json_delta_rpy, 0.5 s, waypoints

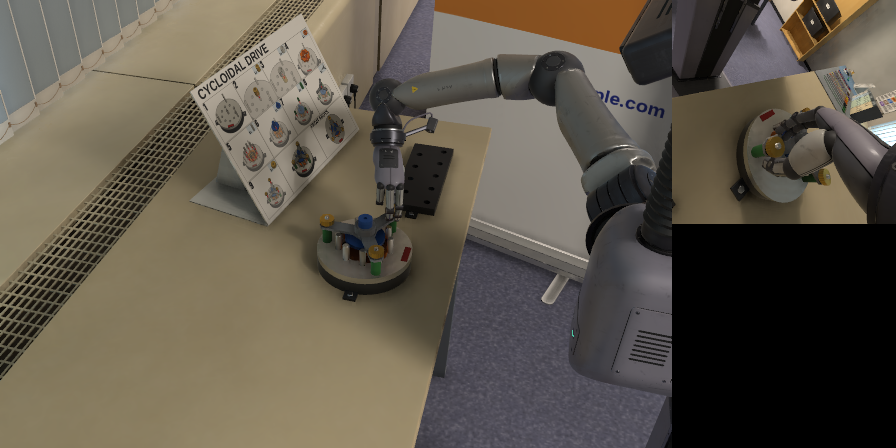R 448 -312 92, 0 0 -100, -26 97 0, 35, tips 12 15 104, 20 63 106, 5 63 105, -8 34 54. Base. Camera 233 772 903, 23 -76 -61, -96 -29 0

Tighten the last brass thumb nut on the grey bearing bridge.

{"arm": {"position": {"x": -0.2, "y": 0.2, "z": -0.3}, "rotation": {"roll": 0.1, "pitch": -0.1, "yaw": 28.3}, "thumb": {"thumb_x": 0.8, "thumb_y": 0.2, "thumb_z": 0.0}, "index": {"index_x": 0.0, "index_y": 0.4, "index_z": 0.0}, "ring": {"ring_x": 0.0, "ring_y": 0.0, "ring_z": 1.6}}, "base": {"forward": -0.1, "left": -0.3, "turn_left": -0.1}}
